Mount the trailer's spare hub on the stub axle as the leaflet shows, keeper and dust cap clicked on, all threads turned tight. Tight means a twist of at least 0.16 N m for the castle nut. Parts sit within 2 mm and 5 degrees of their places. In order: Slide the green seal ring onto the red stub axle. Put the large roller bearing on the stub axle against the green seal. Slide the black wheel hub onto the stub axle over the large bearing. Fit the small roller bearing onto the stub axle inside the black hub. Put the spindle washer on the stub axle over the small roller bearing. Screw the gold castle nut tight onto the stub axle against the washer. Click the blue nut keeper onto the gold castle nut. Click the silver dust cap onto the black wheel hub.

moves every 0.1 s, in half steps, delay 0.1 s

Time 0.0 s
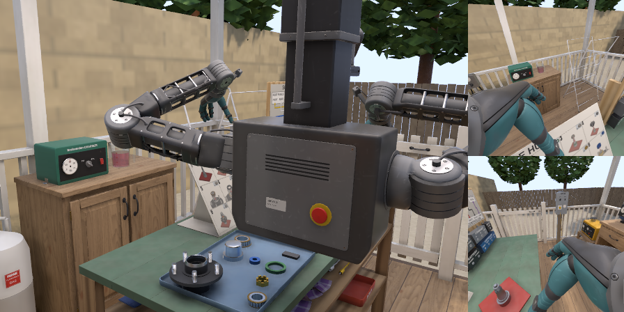C512 R606553556471582549586500551096t515488623i521606624m504606625r487607622e673527469 L487541611531588536570504429096t515512623i521394624m504394625r487393622e422539528

hold
Rm500498500
Ri498500500m500481499r500489501
Ri496500500m500456485r500458494
Ri495500500m502445462r502437467
Rm502460457r503451448
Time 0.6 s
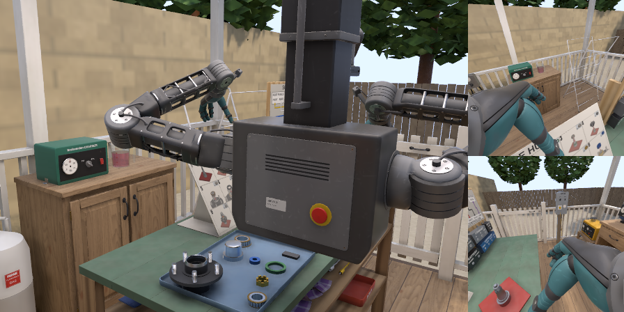C512 R606553556471582549586500551080t515488623i517606624m504560608r488561613e673527469 L487541611531588536570504429096t515512623i521394624m504394625r487393622e422539528

Ri498500500m502484470r502479458
Rm501496487r501497480
Rm500499494r500499493
Rm500500496r500500495
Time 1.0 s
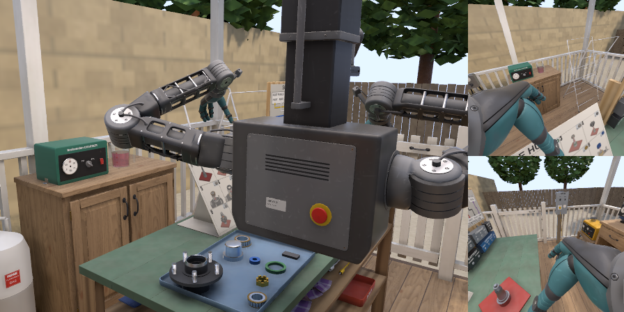C512 R606553556471582549586500551072t515488623i515605624m506543577r490540570e673527469 L487541611531588536570504429096t515512623i521394624m504394625r487393622e422539528

R500496500m500500497 L500496500
R500488500e500488500 L500488500e500488500
R500474500e500474500 L500476500e500474500
R500462500e500462500 L500462500e501460498
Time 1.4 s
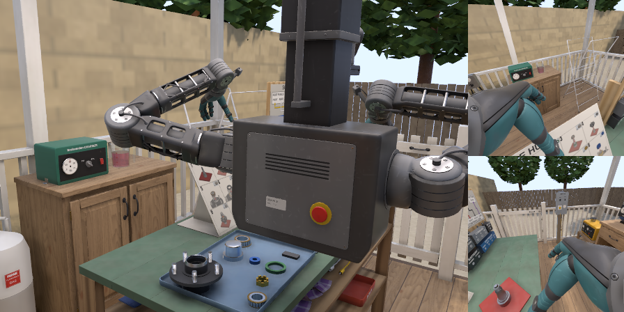C512 R606551556471582549586500551072t515488623i515606624m506543574r490540566e673525469 L487539611531588536570504429096t515512623i521394624m504394625r487393622e422536528

R500454500e500456500 L500452500e501458503
R500448500e498452499 L500446500e501456507
R500450500e500454500 L500450500e500456504
R500452500e500454500 L500454500e500454500
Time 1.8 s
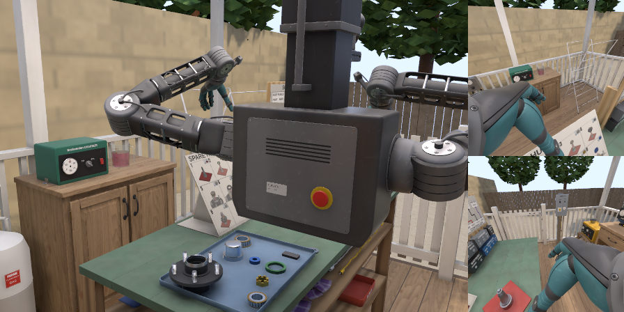C512 R606541556471582549586500551072t515488623i515606624m506543574r490540566e673516469 L487528611531588536570504429096t515512623i521394624m504394625r487393622e422527529

R500456500e500456500 L500456500e501454498
R500460500e500458500 L500460500e501458498
R500460500e500460500 L500460500e500460500
R500460500e500460500 L500460500e500460500
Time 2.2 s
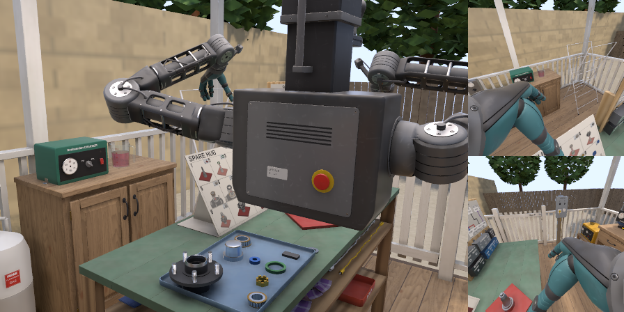C512 R606532556471582549586500551072t515488623i515606624m506543574r490540566e673507469 L487520611531588536570504429096t515512623i521394624m504394625r487393622e422518529

R500458500e500460500 L500458500e500460500
R500460500e500460500 L500460500e500460500
R500460500e500460500 L500460500e500460500
R500462500e500460500 L500462500e500460500
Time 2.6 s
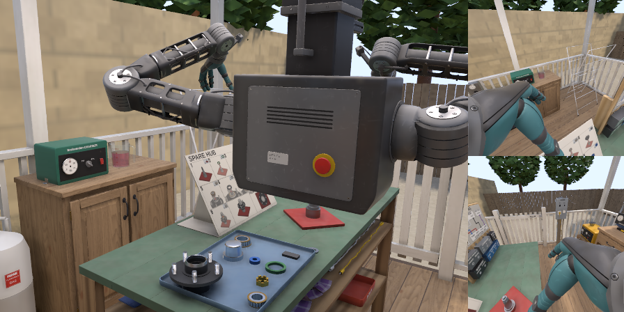C512 R606523556471582549586500551072t515488623i515606624m506543574r490540566e673498469 L487511611531588536570504429096t515512623i521394624m504394625r487393622e423510529

R500460500e500460500 L500460500e500460500
R500462500e500460500 L500462500e501460498
R500460500e500460500 L500460500e500460500
R500462500e502460501 L500464500e499460497
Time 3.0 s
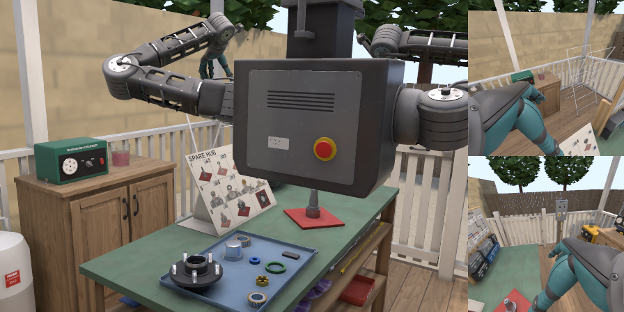C512 R606515556471582549586500551072t515488623i515606624m506543574r490540566e673490469 L487503611531588536570504429096t515512623i521394624m504394625r487393622e423502529

R500470500e502462501 L500470500e499458493
R500484500e502476501 L500482500e499472493
hold
hold
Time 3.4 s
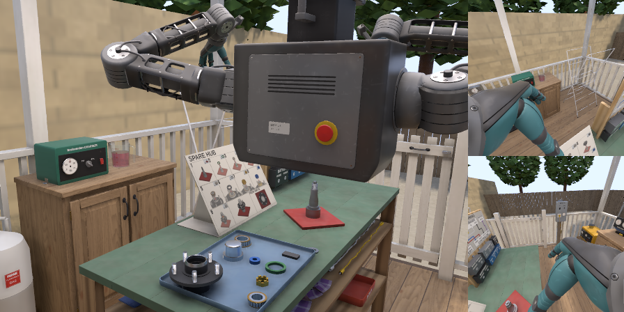C512 R606511556471582549586500551072t515488623i515606624m506543574r490540566e673485469 L487499611531588536570504429096t515512623i521394624m504394625r487393622e422496528

hold
hold
hold
B500500501
B500498506
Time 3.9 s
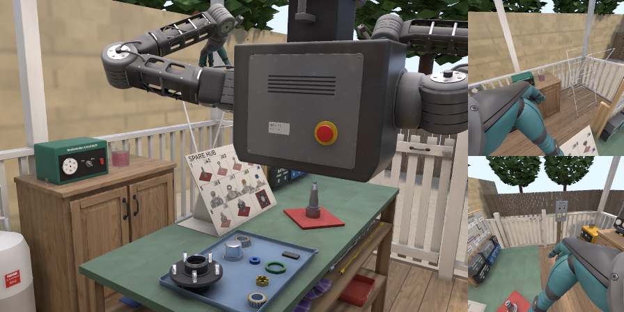C512 R606511556471582549586500551072t515488623i515606624m506543574r490540566e673485469 L487499611531588536570504429096t515512623i521394624m504394625r487393622e422496528

B500495514
B500492523
B500489531
B500486538
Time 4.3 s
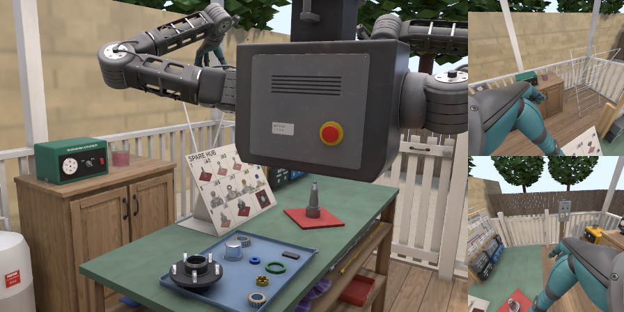C512 R603511557468582547583500556072t515488623i515606624m506543574r490540566e675485475 L481499605529588538574504433096t515512623i521394624m504394625r487393622e421496519

B499483546
B498480553
B498478559
B497475565
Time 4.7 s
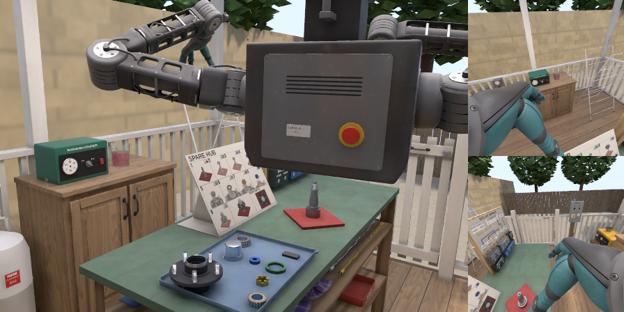C512 R596511560462583542574500568072t515488623i515606624m506543574r490540566e679485489 L468499590523588542583504445096t515512623i521394624m504394625r487393622e421496495

B494473570
B492470575
B491468579
B489467583
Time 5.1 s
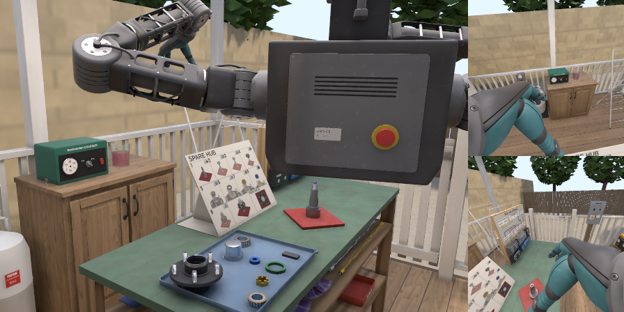C512 R584511560454583533558500582072t515488623i515606624m506543574r490540566e680485507 L453499562514588546593504463096t515512623i521394624m504394625r487393622e427496460

B485467585
B483467587
B481467588
B479469588
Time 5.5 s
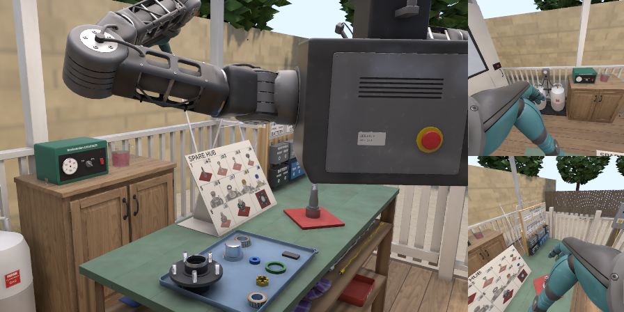C512 R570511553447583520536500593072t515488623i515606624m506543574r490540566e676485526 L443499522503588548599504487096t515512623i521394624m504394625r487393622e443496417

B477471587
B476472586
B475474584
B474477582
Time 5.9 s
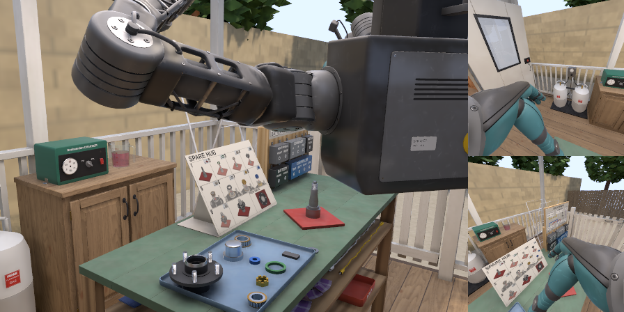C512 R557511539444583507512500599072t515488623i515606624m506543574r490540566e666485539 L441499478491588547599504512096t515512623i521394624m504394625r487393622e467496376

B475481578
B476483574
B478486568
B479489563
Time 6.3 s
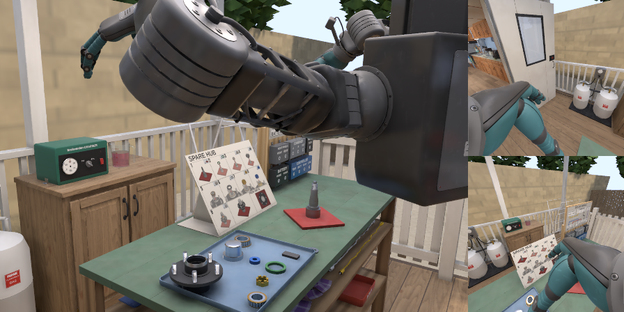C512 R546511523444583495490500600072t515488623i515606624m506543574r490540566e653485546 L445499438481588544594504533096t515512623i521394624m504394625r487393622e493496344

B481491557
B483492550
B485494543
B488496535
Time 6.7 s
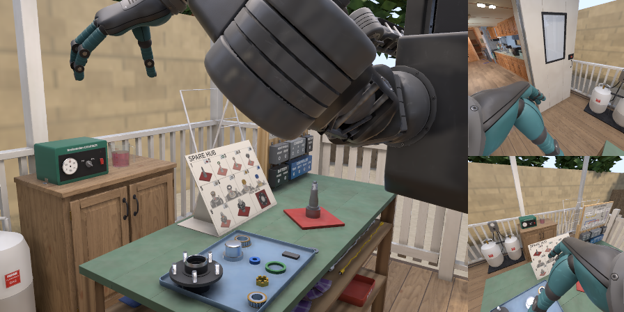C512 R539511509445583486476500597072t515488623i515606624m506543574r490540566e642485548 L452499411475588541588504547096t515512623i521394624m504394625r487393622e513496325

B491498528
B494498519
B496499511
hold
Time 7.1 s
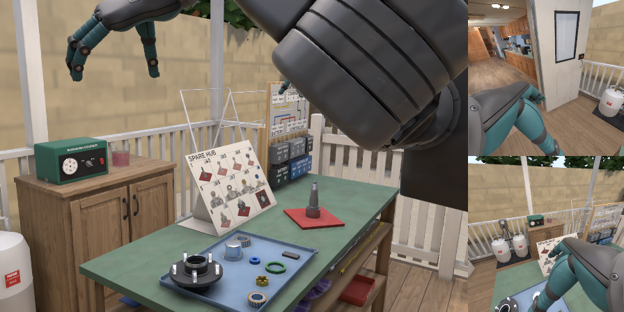C512 R537511503446583483470500595072t515488623i515606624m506543574r490540566e636485548 L456499400472588539585504552096t515512623i521394624m504394625r487393622e522496318

hold
hold
hold
hold
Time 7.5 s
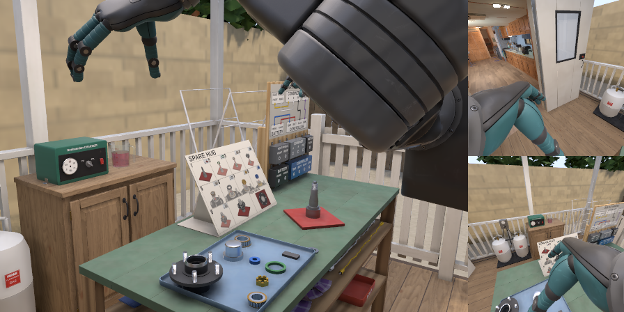C512 R537511503446582483470500595072t515488623i515606624m506543574r490540566e636485548 L456499400472588539585504552096t515512623i521394624m504394625r487393622e522496318

hold
R499502497497500501500
R496506490491500501500
R490512481484498502500
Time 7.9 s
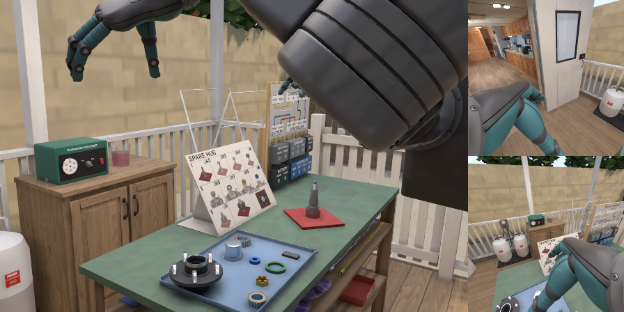C512 R536512502446582481470502595072t515488623i515606624m506543574r490540566e636486548 L456499400472588539585504552096t515512623i521394624m504394625r487393622e522496318

R487516473475498503500e493510501
R484520465469498503500e492512503
R480522458460500503500e490518504
R478524448451500504500e487526506
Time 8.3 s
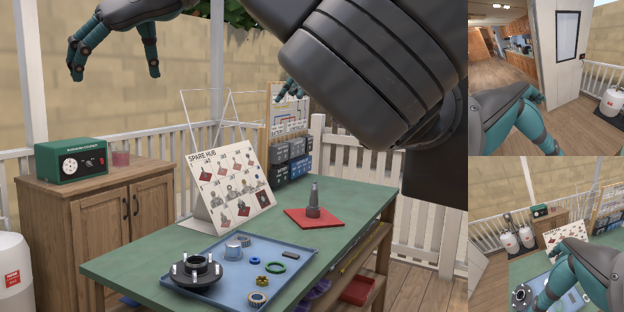C512 R533515494444575463468522592072t515488623i515606624m506543574r490540566e634488549 L456499400472588539585504552096t515512623i521394624m504394625r487393622e522496318

R476522441443502503500e485528505
R477518435435502500500e483530504
R477514428425506498500e483538506
R476506426417508497500e484544507
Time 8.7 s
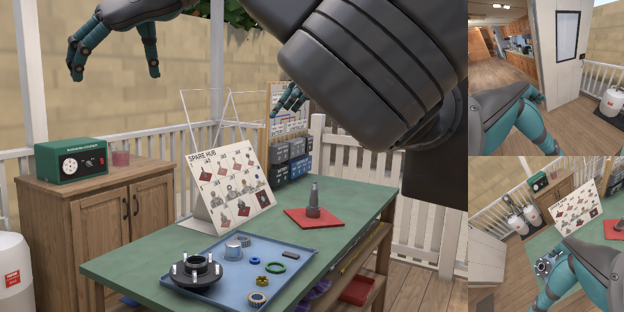C512 R528518480443551436470560574072t515488623i515606624m506543574r490540566e630495550 L456499400472588539585504552096t515512623i521394624m504394625r487393622e522496318

R476498426410512494500e481548503
R474488429403514489500e483552504
R471478437397518482500e478552500
R470470447392520478500e479556498
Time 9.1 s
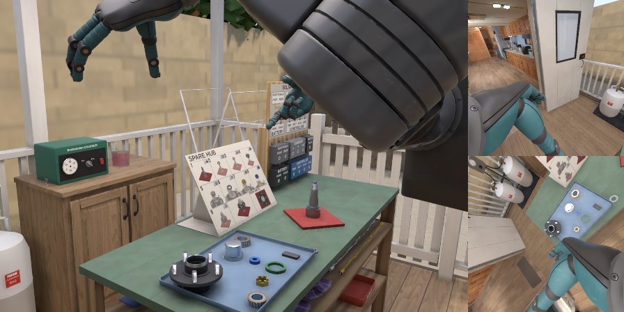C512 R522515465437506423482596522072t515488623i515606624m506543574r490540566e626505550 L456499400472588539585504552096t515512623i521394624m504394625r487393622e522496318

R466464461386522473500e480562496
R462458476381524469500e484570496
R457458495377524463500e482574491
R457460511376522461500e488570491
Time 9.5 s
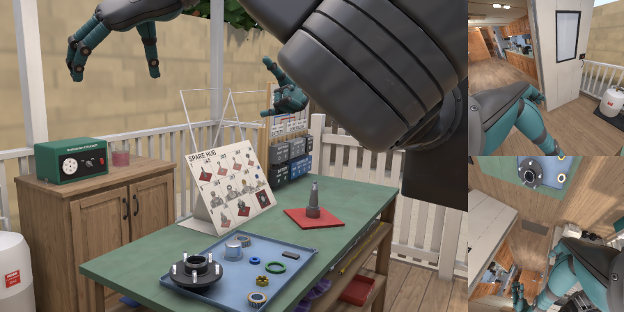C512 R514505460421465449500582443072t515488623i515606624m506543574r490540566e623518549 L456499399472588539585504552096t515512623i521394624m504394625r487393622e522496318

R463468522375518463500e494570489
R472474532377516463500e497572486
R477482540376514465500e500574483
R481494553376514465500e504574480
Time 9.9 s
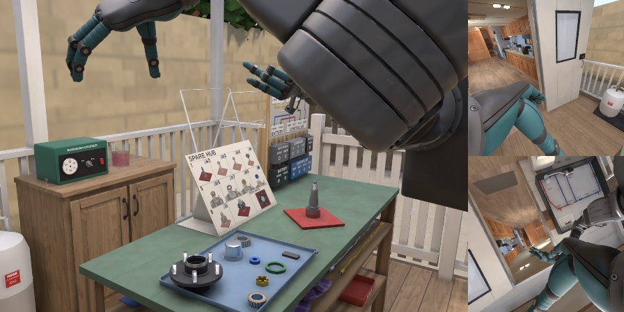C512 R506499468407465495503507400072t515488623i515606624m506543574r490540566e622532547 L456499399472588539585504552096t515512623i521394624m504394625r487393622e522496318

R484508562375512467500e506572479
R482526571377512468500e508572475
R487540575377514472500e509570473
R491558576380516476500e512568470
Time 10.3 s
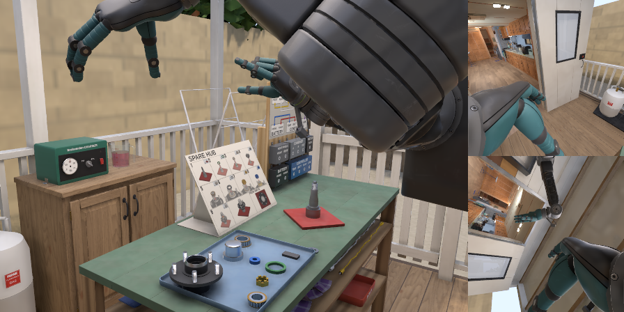C512 R503505483403497522487428431072t515488623i515606624m506543574r490540566e623546542 L456499400472588539585504552096t515512623i521394624m504394625r487393622e522496318

R497574577384518477500e513564468
R502584574387520481500e515560469
R510596566391524482500e515558467
R517604559396528484500e515554467
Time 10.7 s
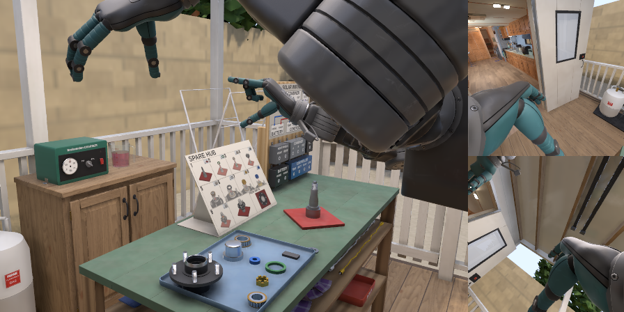C512 R503523498408532523469405507072t515488623i515606624m506543574r490540566e627558536 L456499400472588539585504552096t515512623i521394624m504394625r487393622e522496318

R526608549405530485500e516548465
R533610541413534487500e517544468
R539608531419536487500e515540467
R545606522427536488500e515538467
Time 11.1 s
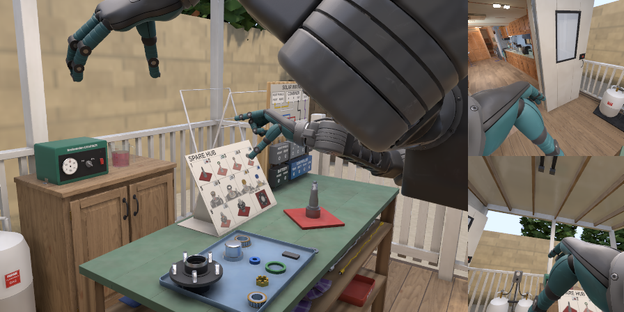C512 R510546506417553515470434569072t515488623i515606624m506543574r490540566e630568529 L456499400472588539585504552096t515512623i521394624m504394625r487393622e522496318

R548600515434536487500e516534470
R548592509442534488500e514530471
R549582502451534489500e513526473
R548574500458532487500e512524475
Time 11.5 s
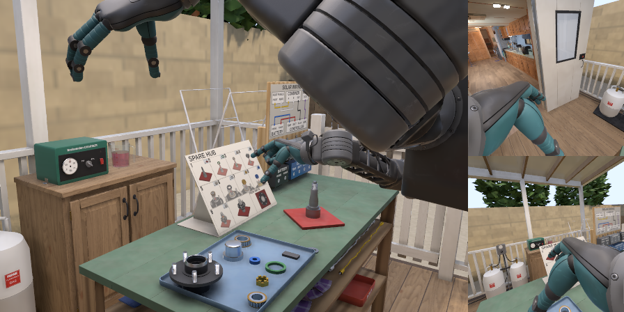C512 R520566508425565509487471595072t515488623i515606624m506543574r490540566e634574523 L456499399472588539585504552096t515512623i521394624m504394625r487393622e522496318

R545564496464528488500e509520478
R539554494471524491500e509516482
R535542494478522491500e508512486
R528532494481518493500e505510487
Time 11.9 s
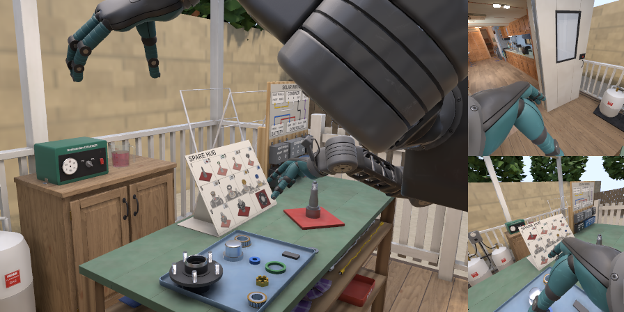C512 R529578507431572507503494600072t515488623i515606624m506543574r490540566e636578519 L456499400472588539585504552096t515512623i521394624m504394625r487393622e522496318

R520522497487512495500e504508491
R514516497493506497500e502506494
Re501502498
hold
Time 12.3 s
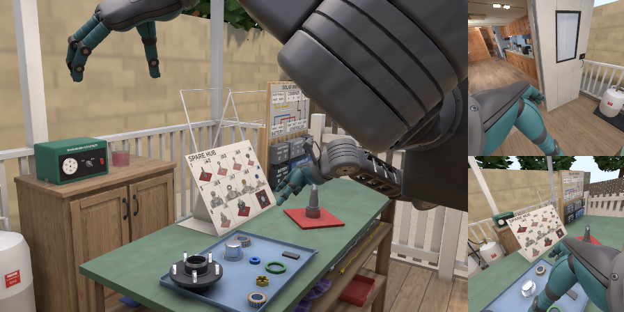C512 R532582507433574506509500600072t515488623i515606624m506543574r490540566e637579518 L456499399472588539585504552096t515512623i521394624m504394625r487393622e522497318

R499498502501500498500
hold
R500500500t500502501i500498501
R503514497t500512501i500489501
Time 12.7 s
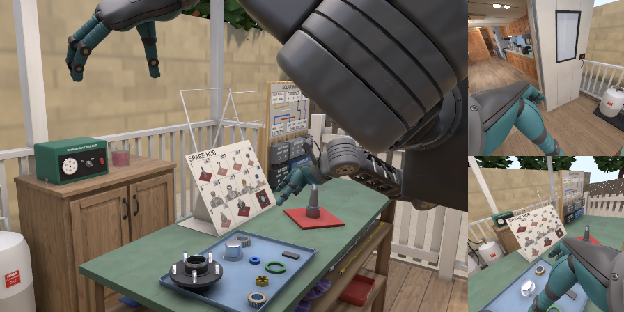C512 R532582507434575506509500600071t515488623i515605624m506543574r490540566e637579518 L456499400472588539585504552096t515512623i521394624m504394625r487393622e522496318

R509534495t500512501i500488501
R516560493t500509501i500492501
R519584490t500510501i500491502m500500498r500500498e543510489
R522598487t500499499i500497500m500501500r500500499e546508488
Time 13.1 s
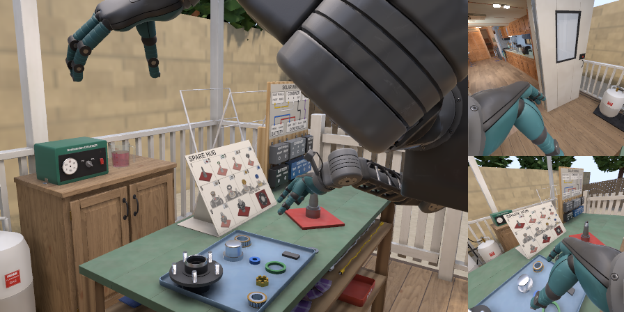C512 R535593506434575506509500600051t515501625i515592626m506543574r490540566e643581516 L456499400472588539585504552096t515512623i521394624m504394625r487393622e522496318

R524604488500502500500t500500499m500500501r500500501e544508487
R526604489m500500501r500500501e540510486
R524598488t500501500i500498500e534510486
R519578490t500501500i500501500e525508486
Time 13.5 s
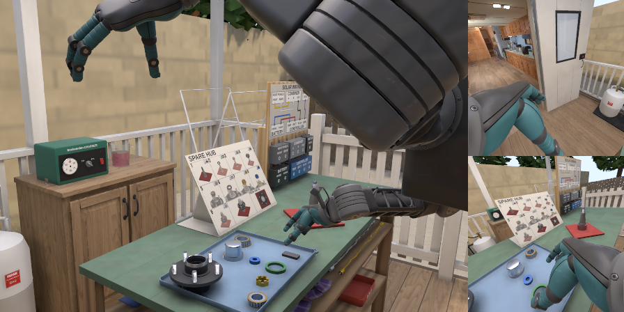C512 R540614503434575507510500600050t515502625i515590625m506544575r490540566e651583513 L456499399472588539585504552096t515512623i521394624m504394625r487393622e522496318

R514558493e517504490
R508532497
hold
hold
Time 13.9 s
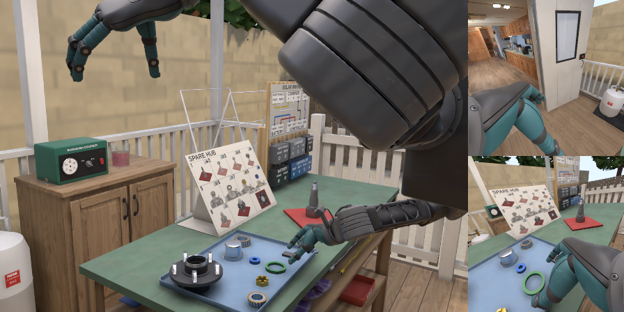C512 R542622502434575507510500600050t515503625i515591625m506544574r490540566e653583512 L456499400472588539585504552096t515512623i521394624m504394625r487393622e522496318

R500500500
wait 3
R491510505
R482522508
R474534511
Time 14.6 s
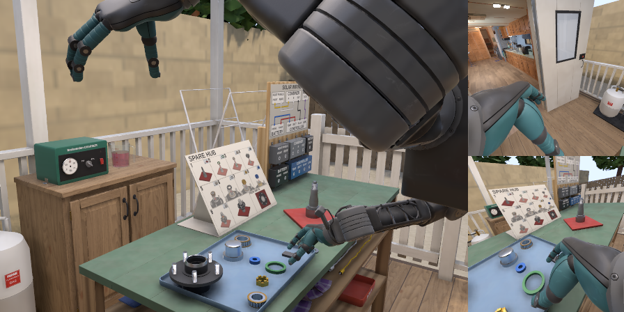C512 R541623503434575507510500600050t515503625i515591625m506544574r490540566e652584511 L456499399472588539585504552096t515512623i521394624m504394625r487393622e522496318

R471538512
R470538511499500502500
R473534509
R479526504e479502498
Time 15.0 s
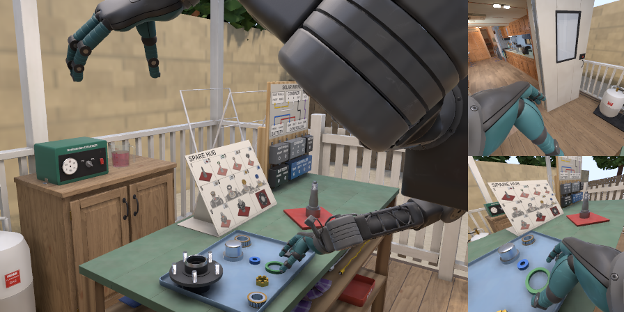C512 R535631505433574507510500600050t515503625i515591625m506544574r490540566e647585509 L456499400472588539585504552096t515512623i521394624m504394625r487393622e522496318

R484520502
R490510503
Ri499500500
Rt497501500
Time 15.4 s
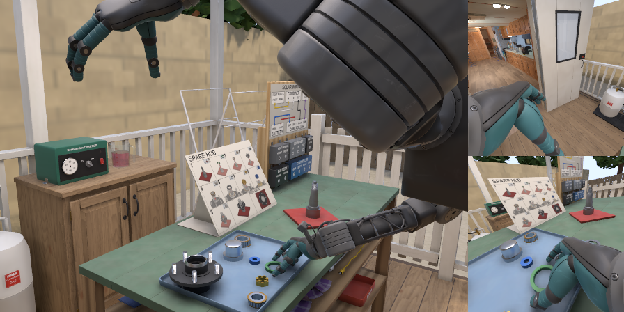C512 R532633506433574507510500600051t517502625i516592625m506544574r490540566e645585509 L456499400472588539585504552096t515512623i521394624m504394625r487393622e522496318

Ri498499500
hold
Rt496501500
Ri498499500
Rt496502500
Rt498505500i499495500
R503504499
R503502499
R503500499t499504500i500494500
Rt499504500i500495500
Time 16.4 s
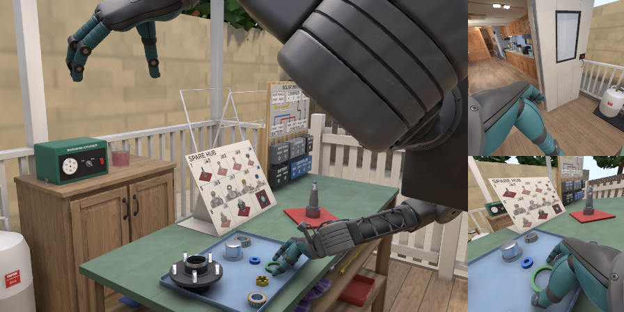C512 R532633506433574507510500600046t516505625i515588625m506544574r490540566e645585509 L456499400472588539585504552096t515512623i521394624m504394625r487393622e522496318

Rt499504500i500495500
Rt499504500i500495500
R501502498i499495500
Rt499503500i499495500
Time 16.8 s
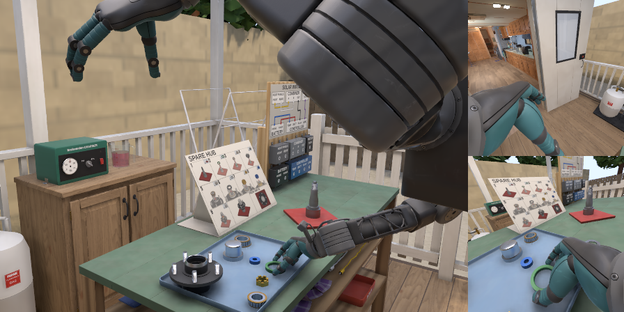C512 R532633506433574507510500600039t516509625i515582625m506544574r490540566e645585509 L456499400472588539585504552096t515512623i521394624m504394625r487393622e522496318

Rt499499500i499495500
Rt499501500i500498500
Rt500506500i501495500m500500498r500500498
Rt500508500i501494500m500500497r500500497
R501500498i500493499m500500497r500500497
R500492500i500493499m500500497r500500497
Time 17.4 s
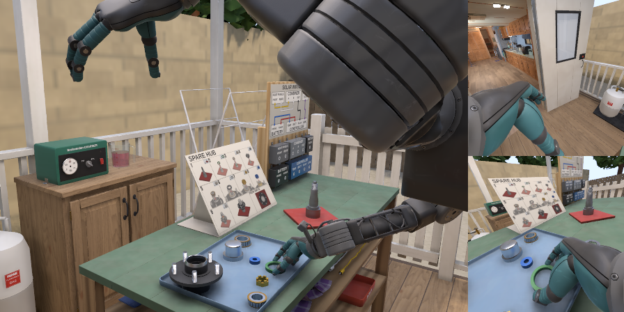C512 R532633505433574507510500600037t516510625i516580626m506544572r490540563e645585509 L456499400472588539585504552096t515512623i521394624m504394625r487393622e522496318

R500482500t499507499i500493499m500500497r500500497
R499472502m500500497r500500497
R502466505
R510454523t501507500m500500497r500501498e514486525
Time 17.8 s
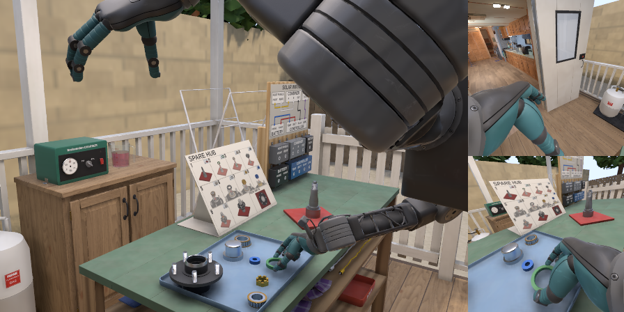C512 R532628506433574506510500600037t515510624i515580625m506544568r490540560e646584510 L456499399472588539585504552096t515512623i521394624m504394625r487393622e522496318

R521446545500498500500e527478541
R532450571e544468550
R543458586500496500500m500501498r500501499e558462554
R546462596e565454554
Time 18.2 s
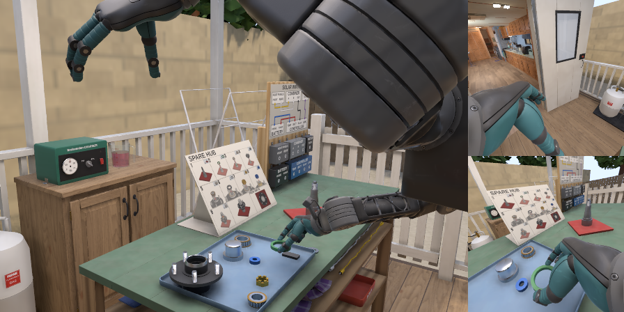C512 R538618518433574505508500600037t515510624i515580625m506544566r490541558e654578519 L456499399472588539585504552096t515512623i521394624m504394625r487393622e522496318

R547462598500498500500e563450551
R545462598500498500500e561444546
R547462598500496500500e563442542
R547464598e560438537
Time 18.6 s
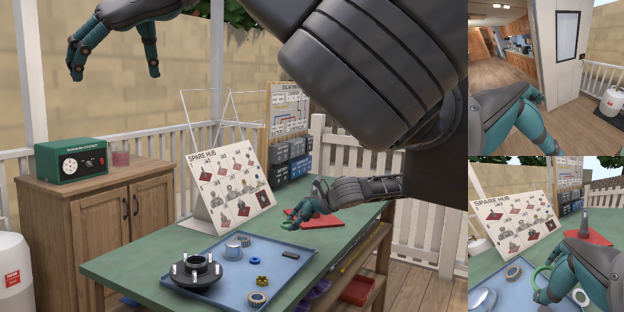C512 R548610539433574504506500600037t515510624i515580625m506545564r490542558e667567529 L456499399472588539585504552096t515512623i521394624m504394625r487393622e522496318

R547462597500498500500e558438534
R545462598e553436528
R547464597500498500500e551436523
R547462598500496500500e548434519
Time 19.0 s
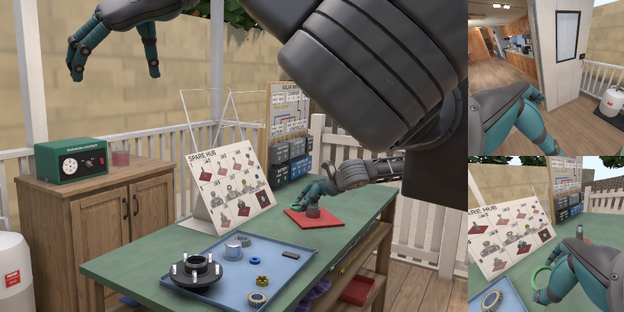C512 R557603559433574503505500600037t515510624i515580625m506545564r490542558e678554535 L456499400472588539585504552096t515512623i521394624m504394625r487393622e522496318

R547462598e543438515
R547464598500498500500e539442511
R547466597500498500500e533444509
R549472599
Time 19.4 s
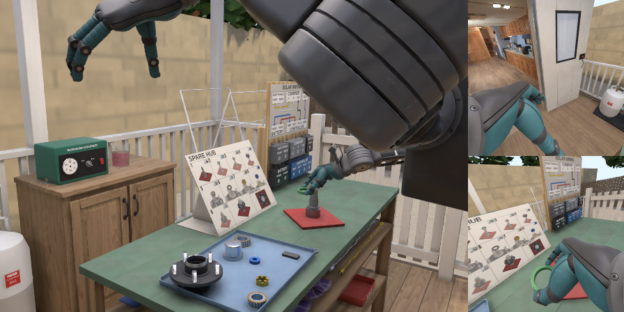C512 R567595579433574502503500600037t515510624i515580625m506545564r490542558e686542538 L456499399472588539585504552096t515512623i521394624m504394625r487393622e522496318

R548478601500498500500
R545488598500496500500
R543494591
R534500570
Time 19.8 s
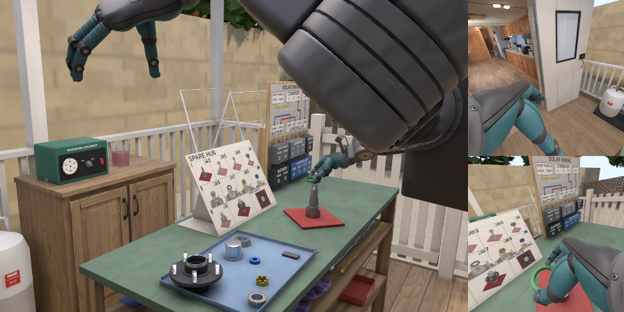C512 R576592599433574500501500600037t515510624i515580625m506545564r490542558e689536539 L456499400472588539585504552096t515512623i521394624m504394625r487393622e522496318

R524502548
R512504524
R505502509502500501500
hold
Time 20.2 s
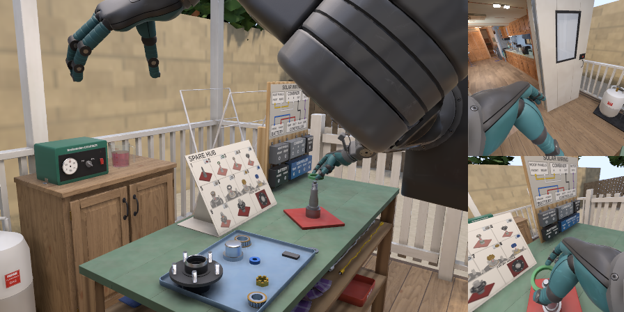C512 R580592606433574500501500600037t515510624i515580625m506545564r490542558e689535539 L456499400472588539585504552096t515512623i521394624m504394625r487393622e522496318

R500500500
hold
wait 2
R497510501
R497520503
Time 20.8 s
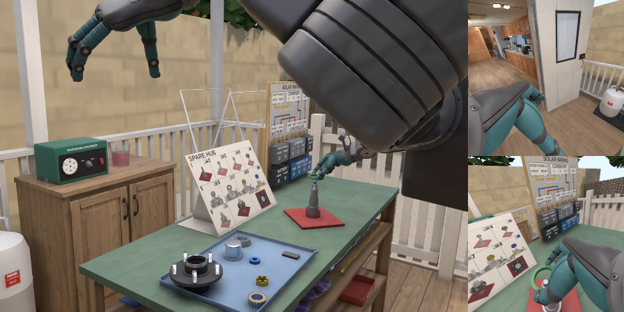C512 R579593606433574501501500600037t515510624i515580625m506545564r490542558e689535539 L456499400472588539585504552096t515512623i521394624m504394625r487393622e522496318

R497534503
R499544502
R498556499
R500566500
